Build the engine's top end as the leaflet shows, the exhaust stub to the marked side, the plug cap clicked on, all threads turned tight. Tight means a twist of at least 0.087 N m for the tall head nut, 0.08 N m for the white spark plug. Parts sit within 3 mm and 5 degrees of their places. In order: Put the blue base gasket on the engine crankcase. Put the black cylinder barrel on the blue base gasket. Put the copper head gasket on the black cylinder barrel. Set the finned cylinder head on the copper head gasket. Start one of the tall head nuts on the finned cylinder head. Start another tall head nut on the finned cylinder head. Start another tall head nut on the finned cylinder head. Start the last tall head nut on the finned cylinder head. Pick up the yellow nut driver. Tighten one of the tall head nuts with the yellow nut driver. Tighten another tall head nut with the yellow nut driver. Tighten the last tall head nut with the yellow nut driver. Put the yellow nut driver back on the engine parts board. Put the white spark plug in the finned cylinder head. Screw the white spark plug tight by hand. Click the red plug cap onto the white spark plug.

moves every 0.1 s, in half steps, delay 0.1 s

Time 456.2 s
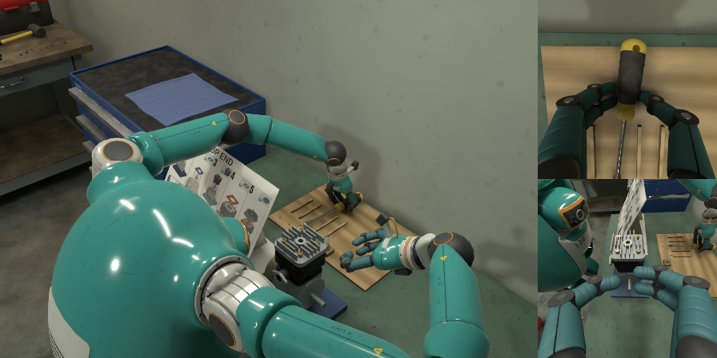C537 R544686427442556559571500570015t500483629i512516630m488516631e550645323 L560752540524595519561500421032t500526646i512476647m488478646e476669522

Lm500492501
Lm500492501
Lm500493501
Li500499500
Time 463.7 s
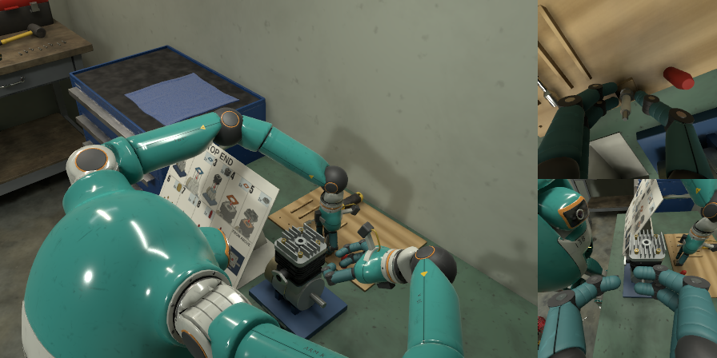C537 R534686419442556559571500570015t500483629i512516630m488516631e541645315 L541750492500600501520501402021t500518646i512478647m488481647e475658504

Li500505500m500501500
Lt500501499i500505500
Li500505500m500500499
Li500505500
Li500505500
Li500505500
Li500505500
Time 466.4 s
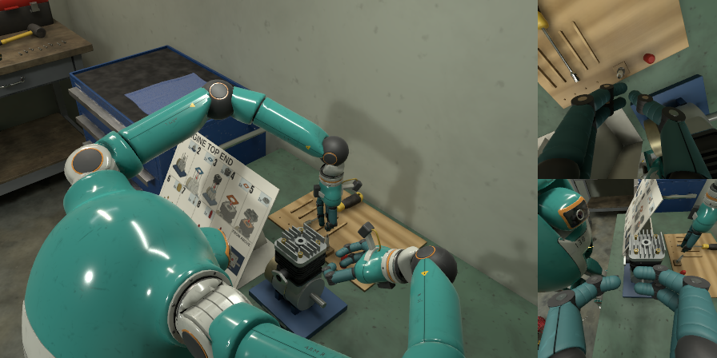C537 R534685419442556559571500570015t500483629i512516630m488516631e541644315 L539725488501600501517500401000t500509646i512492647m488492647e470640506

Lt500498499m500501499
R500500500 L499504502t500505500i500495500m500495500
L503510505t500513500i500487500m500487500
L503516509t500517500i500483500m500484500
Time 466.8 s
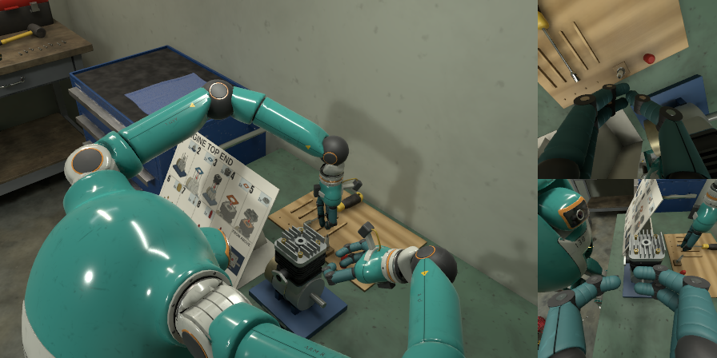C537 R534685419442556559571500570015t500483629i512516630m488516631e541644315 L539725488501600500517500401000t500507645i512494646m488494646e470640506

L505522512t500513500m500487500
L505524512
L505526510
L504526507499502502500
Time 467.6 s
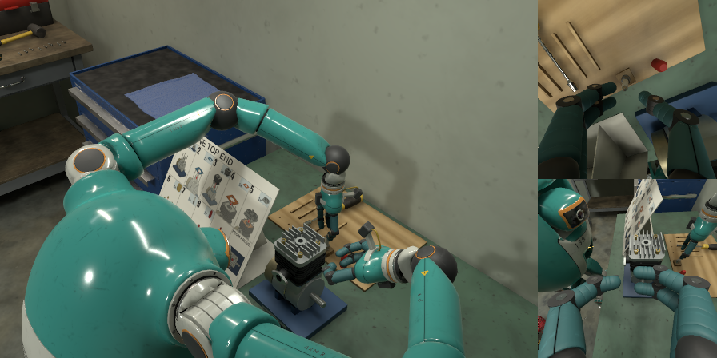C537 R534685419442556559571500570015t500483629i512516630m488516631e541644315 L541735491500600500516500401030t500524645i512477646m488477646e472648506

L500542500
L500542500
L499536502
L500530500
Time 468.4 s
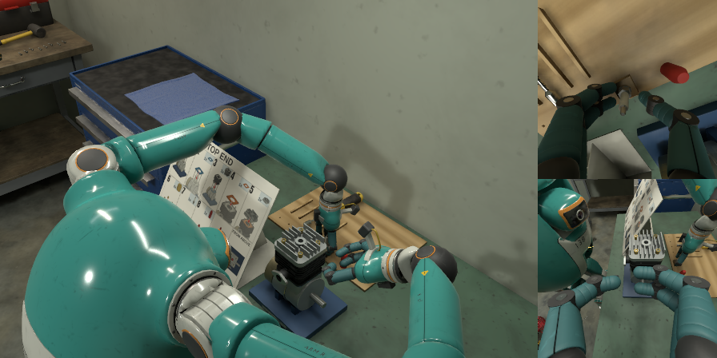C537 R534685419442556559571500570015t500483629i512516630m488516631e541644315 L540749491500600500517500401030t500524645i512477646m488477646e474657505

hold
hold
Lt500496500i500504500m500504500
L501500502t500497499i500502500m500502500
Lt500497500i500502500m500502500
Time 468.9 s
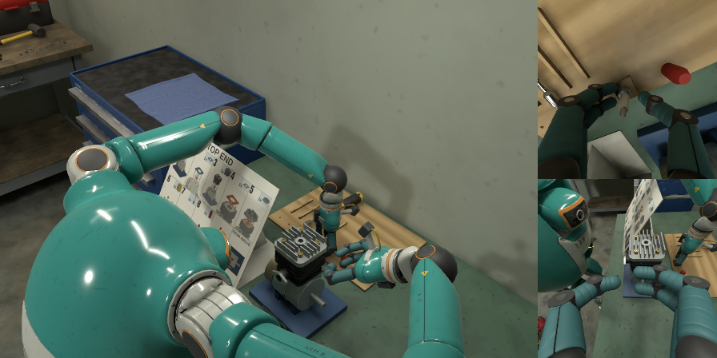C537 R534685419442556559571500570015t500483629i512516630m488516631e541644315 L540749491500600500517500401027t500522645i512479646m488479646e474657505

Lt500498500i500501500
Lt500495499i500503499m500503499
Lt500499500i500501500m500500501
Lt500498501i500502501m500502501
Lt500497501i500503501m500504501
Lt500496500i500504500m500505500
Lt500495500i500506500m500506500
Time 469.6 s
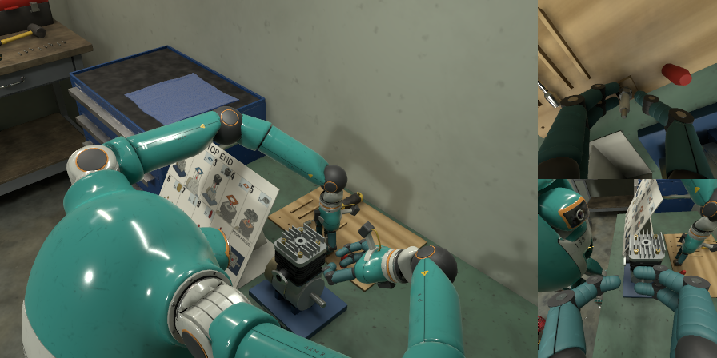C537 R534685419442556559571500570015t500483629i512516630m488516631e541644315 L541749491500600500517500401019t500518646i512482647m488481647e474658505

Lt500495500i500505500m500506500
Lt500495500i500505500m500506500
Lt500500499i500501500m500503500
Lt500496498i500504498m500503498
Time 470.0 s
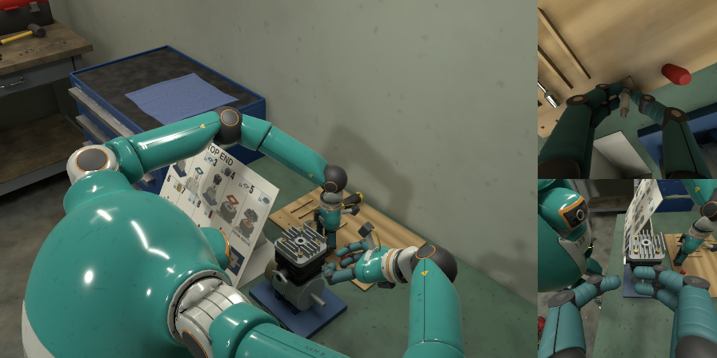C537 R534685419442556559571500570015t500483629i512516630m488516631e541644315 L541749491500600500517500401010t500514646i512486647m488487648e474657505

Lt500492496i500506497m500505497
Lt500492497
hold
hold
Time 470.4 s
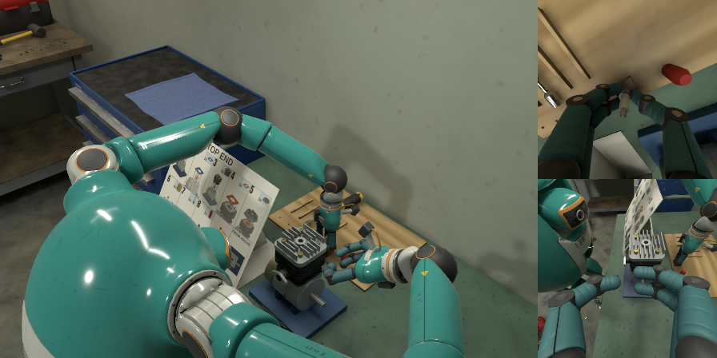C537 R534685419442556559571500570015t500483629i512516630m488516631e541644315 L541749491500600500517500401008t500513645i512487647m488488646e474658505

L500494500
L500488500
L500472500
L498454499
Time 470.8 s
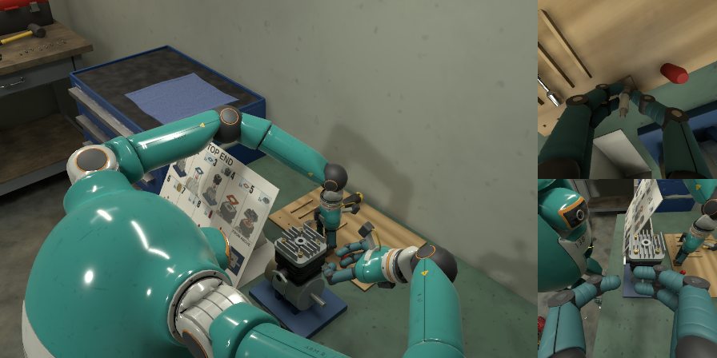C537 R534685419442556559571500570015t500483629i512516630m488516631e541644315 L541748491500600500517500401008t500513645i512487647m488488646e474657505

L495426494
L492406485500502500500e484432504
L486396471500506500500e481424501
L480398456499508502500e478426498
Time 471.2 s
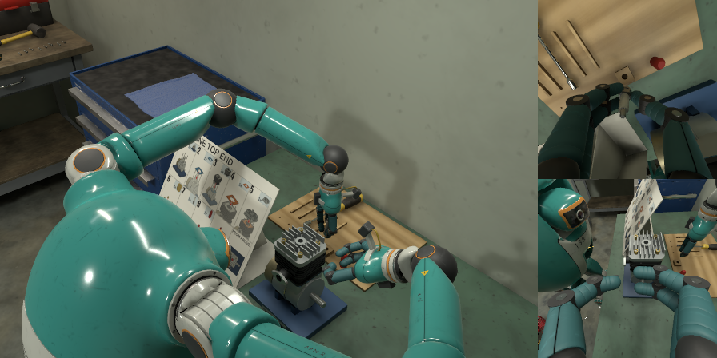C537 R534685419442556559571500570015t500483629i512516630m488516631e541644315 L539731490501600501516500401008t500513645i512487647m488488646e471646506

L474402448498510501500e479430494
L472404446499510502500
L473404444500510500500
L471410441499510502500
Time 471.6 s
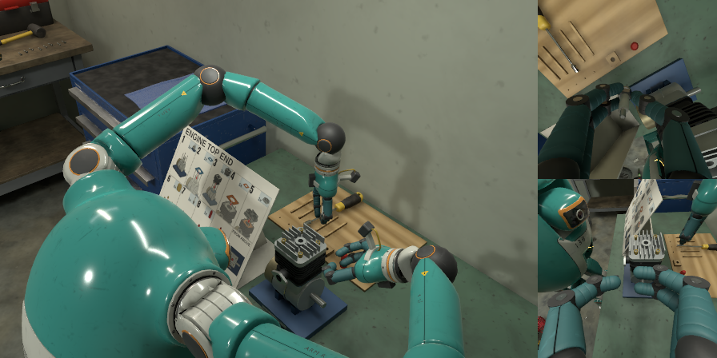C537 R534685419442556559571500570015t500483629i512516630m488516631e541645315 L534709479500600500508500400008t500513645i512487647m488488646e467631505

L468410438499510502500
L466418432498510499500
L461442422498510499500
L456470416499510502500e493464473
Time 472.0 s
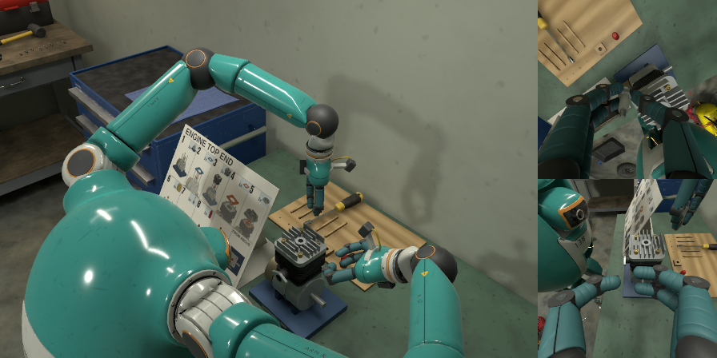C537 R534685419442556559571500570015t500483629i512516630m488516631e541645315 L527691465501600500501500400008t500513645i512487647m488488646e462619502

L462494424499508502500e500474473
L472506440500504500500
L482512461500502500500
L489510480
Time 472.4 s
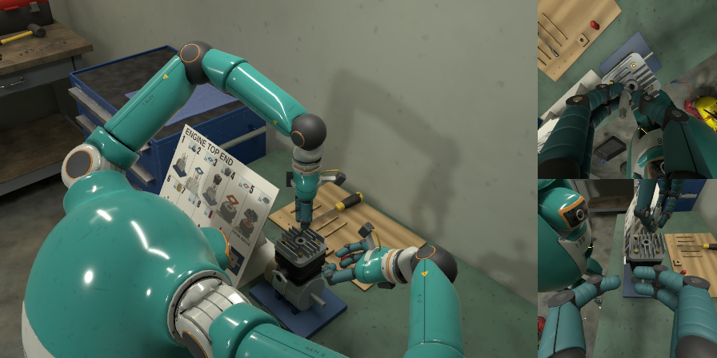C537 R534685419442556559571500570015t500483629i512516630m488516631e541645315 L519690450500600500496500400008t500513645i512487647m488488646e462613497

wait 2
L500500500
hold
L500500500500498500500t500492497i500506498m500505498
L500500500500486500500i500507498m500506498
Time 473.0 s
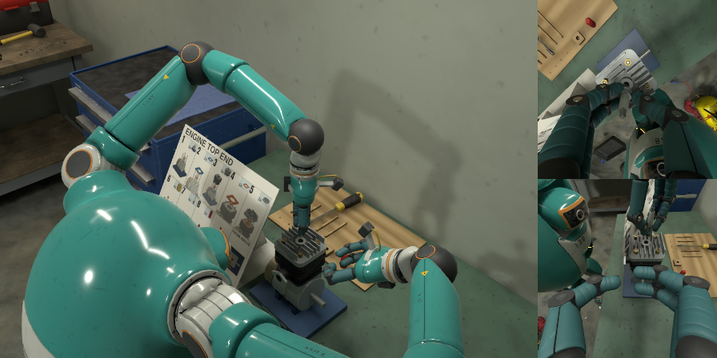C537 R534685419442556559571500570015t500483629i512516630m488516631e541644315 L518691449500600500496500400008t500513645i512487647m488488646e462613496

L500500500500470500500
L500502500501444498500t500492497
L501502498501422498500e493474475
L501502498501408498500
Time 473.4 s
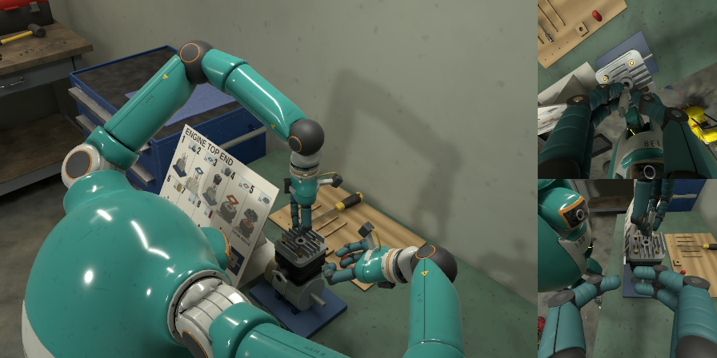C537 R534685419442556559571500570015t500483629i512516630m488516631e541644315 L518691449500600501519501402008t500512645i512487647m488488646e462612494

L500502500502400499500
L500504500501398498500e494472463
L500502500501398498500
L500502500501398498500
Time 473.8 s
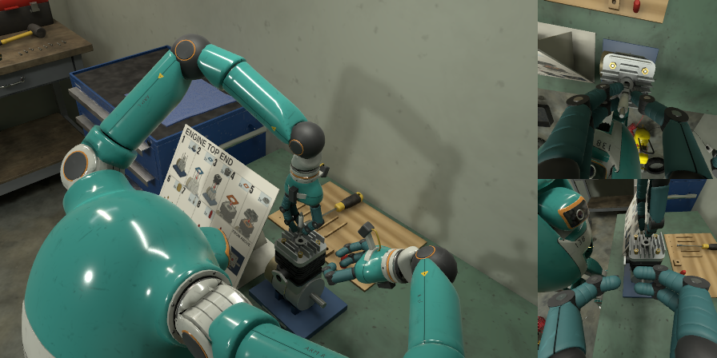C537 R534685419442556559571500570015t500483629i512516630m488516631e541645315 L518692449499600502579502438008t500512645i512487647m488488646e460606487

L501504502499398498500
L501502502499398498500e494480463
L500502500498396499500
L500504500498396499500e497490476
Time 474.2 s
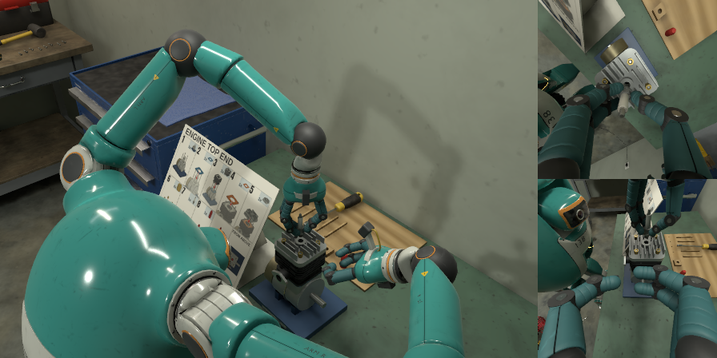C537 R534685419442556559571500570015t500483629i512516630m488516631e541644315 L518693449498600502600502509008t500512645i512487647m488488646e459601480

Re500500500 L499504502498398499500e500498494
L499504504498398499500e501500498
L499504502498398499500i500508497e499500504
L498506501498398499500e501502504
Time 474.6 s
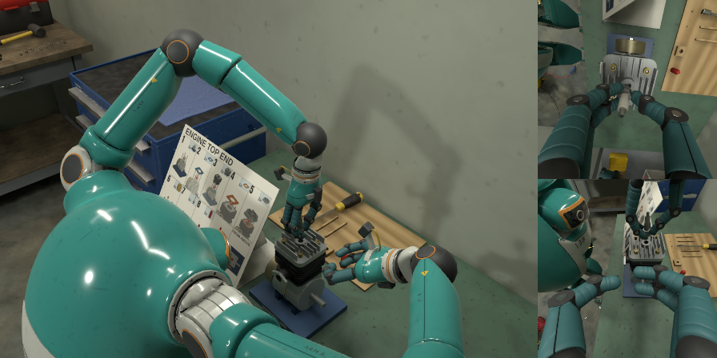C537 R534685419442556559571500570015t500483629i512516630m488516631e541644315 L518694450497600500572502569008t500512645i512487647m488488646e459599477

L498504501498398499500e498500506
L499502502500402500500e498498499
L500504500500410500500e497496497
L498504499498432499500
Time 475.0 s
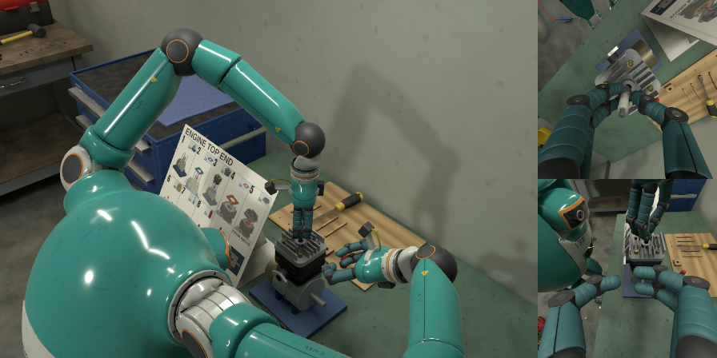C537 R534685419442556559571500570015t500483629i512516630m488516631e541644315 L518695450498600498497502600008t500512645i512487647m488488646e458599477

L498502499498456499500
L500500500500478500500
hold
hold
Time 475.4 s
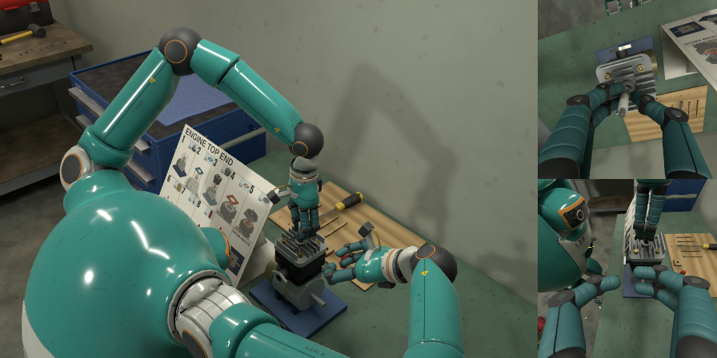C537 R534685419442556559571500570015t500483629i512516630m488516631e541644315 L518695450499600497461502592008t500512645i512487647m488488646e458598475

hold
L499500502
L501500504498500501500
L500502506493500502500
L502504507491500503500
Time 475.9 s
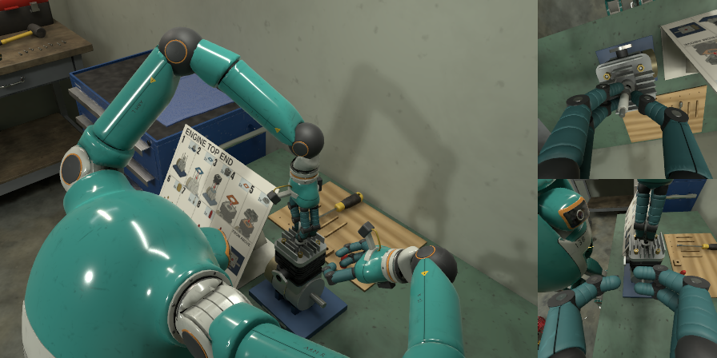C537 R534685419442556559571500570015t500483629i512516630m488516631e541644315 L518695450498600497461502592008t500512645i512487647m488488646e458598476

L502504507
L501504502
hold
hold
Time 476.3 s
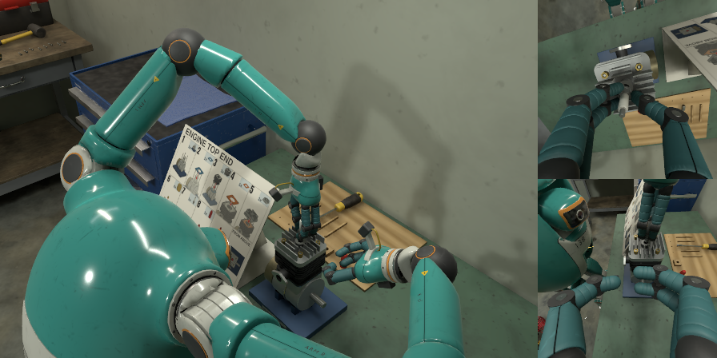C537 R534685419442556559571500570015t500483629i512516630m488516631e541644315 L518696451497600493461506592008t500512645i512487647m488488646e459600479

hold
hold
Lt500490496i500510496m500506498
hold
L500502500
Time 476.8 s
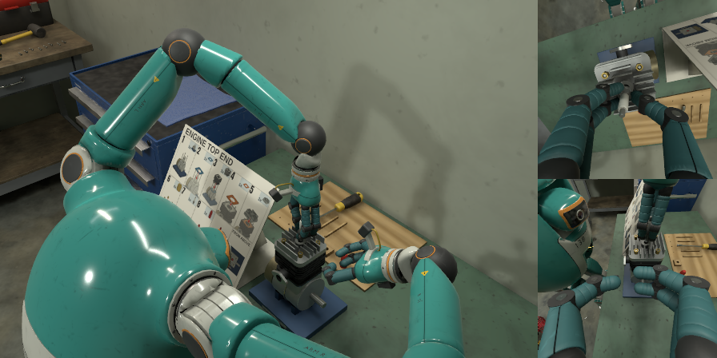C537 R534685419442556559571500570015t500483629i512516630m488516631e541644315 L518696451497600493461505592008t500512645i512487647m488488646e459600479

L500504500m500507498
L500506500
L500506500
L500506500
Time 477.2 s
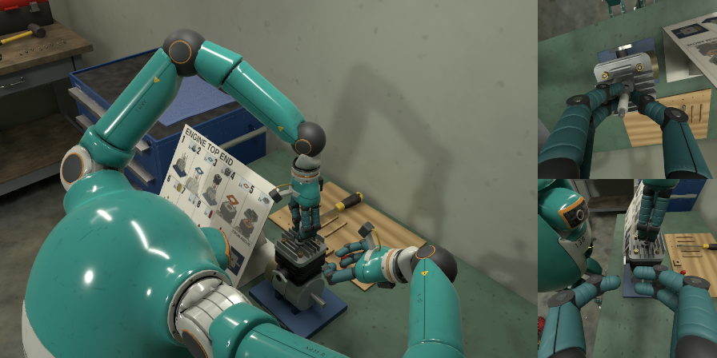C537 R534685419442556559571500570015t500483629i512516630m488516631e541644315 L518697451497600493461505592007t500512645i512487647m488489647e459600479

L500506500
L500506500
L500506500
L500504500
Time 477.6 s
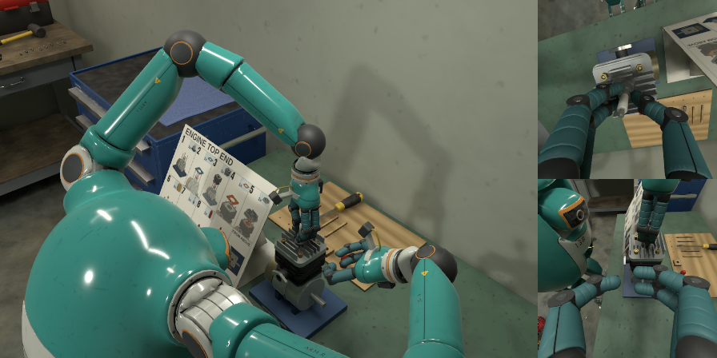C537 R534685419442556559571500570015t500483629i512516630m488516631e541644315 L518698451497600493461505592006t500512645i512487647m488490646e459601479

L500500500i500510496m500506498
hold
Lm500506497
Lt500491496i500509497
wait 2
L502500499504542499500
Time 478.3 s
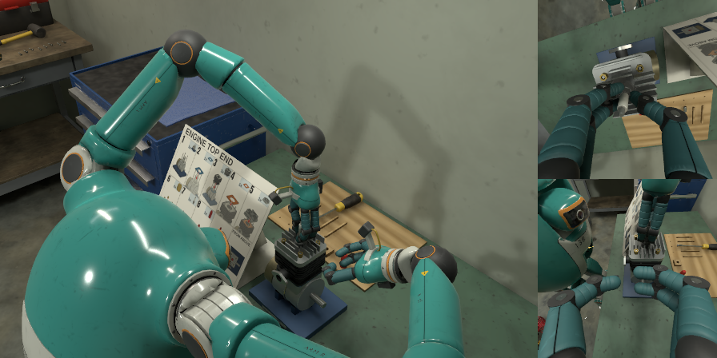C537 R534685419442556559571500570015t500483629i512516630m488516631e541644315 L518698451497600493461506592004t500511645i512487647m488491646e459601479

L502500499507584498500
L502500499507600496500
L501500498506600495500
L501500498506600495500
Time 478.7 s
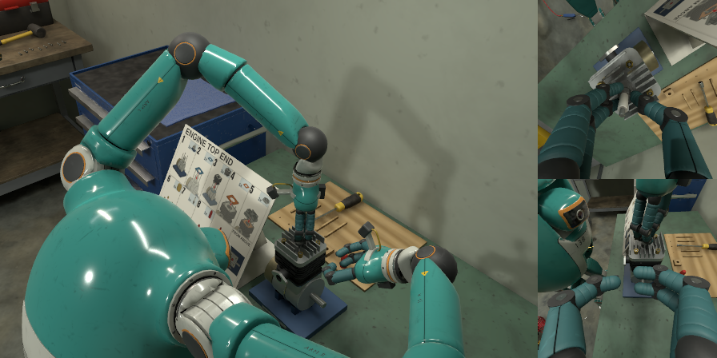C537 R534685419442556559571500570015t500483629i512516630m488516631e541644315 L518698451496600496499504600006t500511645i512487647m488491646e461604482

L498500499504602495500
L498500499503602497500
L498502501502602499500
L499502502502600501500
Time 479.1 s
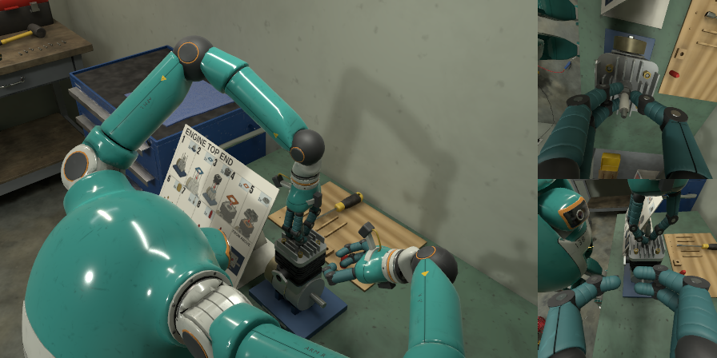C537 R534685419442556559571500570015t500483629i512516630m488516631e541644315 L519698450500600500574500567006t500512645i512487647m488490646e462608489

L499502504501600502500e507526527
L499502504502602501500t500493497i500508497m500505498
L498502506502602501500
L498502506502600501500i500507497
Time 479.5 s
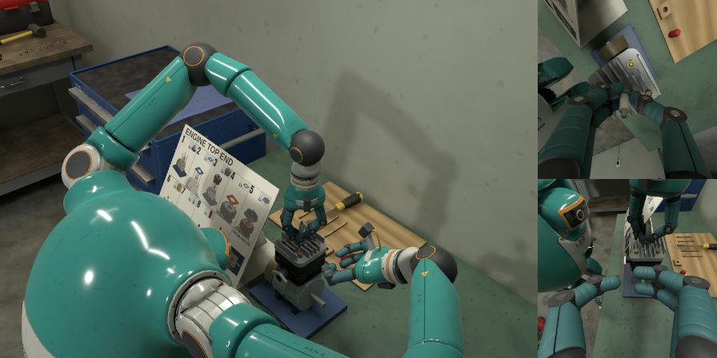C537 R534686419442556559571500570015t500483629i512516630m488516631e541644315 L519698449500600500600500498002t500509644i512489647m488491646e463614494

L498502506502600501500
L500502506504602501500e505524518
L500502506504602501500
L500502508502600501500
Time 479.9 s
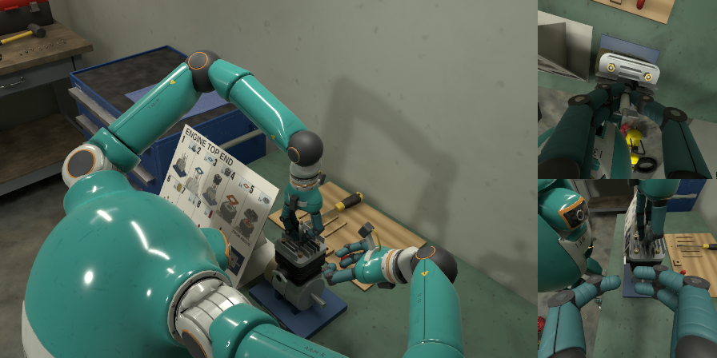C537 R534685419442556559571500570015t500483629i512516630m488516631e541644315 L518698449500600500572499430003t500510645i512489646m488491646e465620499

L500504508501600502500
L502504509501602502500e504524514
L502504507501602502500e503520511
L500502506502600501500
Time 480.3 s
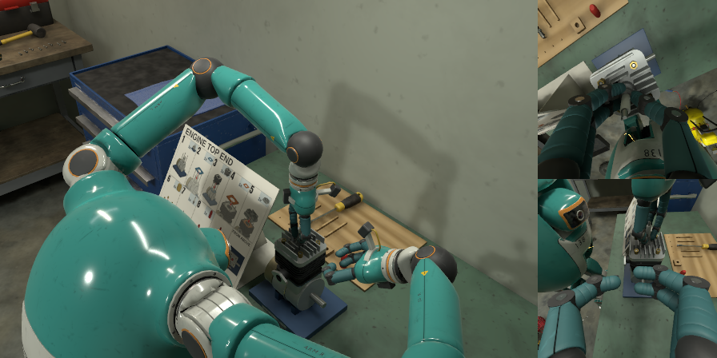C537 R534685419442556559571500570015t500483629i512516630m488516631e541644315 L518698449500600500505500400003t500511645i512491646m488492645e466625502

L500502506502600501500
L500502506501602502500
L500502506501602502500
L500504506501602502500
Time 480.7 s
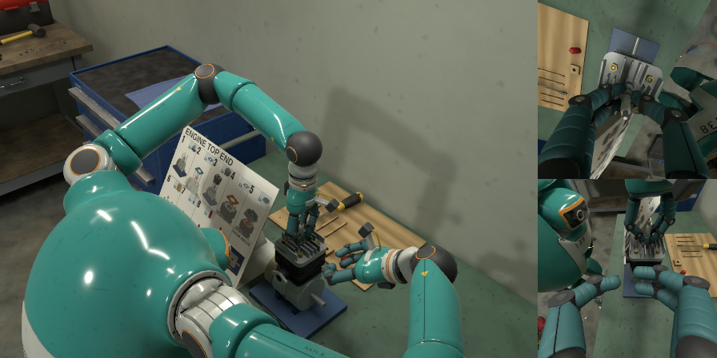C537 R534685419442556559571500570015t500483629i512516630m488516631e541644315 L518698449500600500435500424004t500512645i512490646m488492645e467630505

L500504506501602502500e502518507
L502504507501600502500
L502504507501594502500
L502504507502560501500
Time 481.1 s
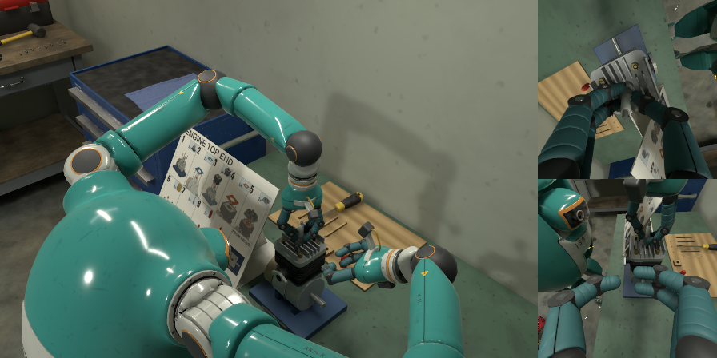C537 R534685419442556559571500570015t500483629i512516630m488516631e541644315 L518698449500600500401500488005t500513645i512490646m488491646e468635506

L501504504
hold
hold
L501502502499500502500t500495498i500503499m500502499
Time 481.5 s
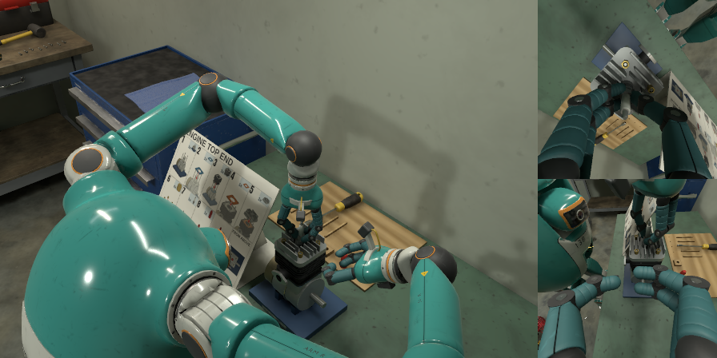C537 R534685419442556559571500570015t500483629i512516630m488516631e541645315 L518698450500600500401500515003t500511645i512490646m488492645e468636507

L502500501t500499500i500501500m500501500
L502498501t500501500i500499500m500499500
L502496501t500501500i500499500m500499500
L501494498500498500500t500501500i500498500m500498500
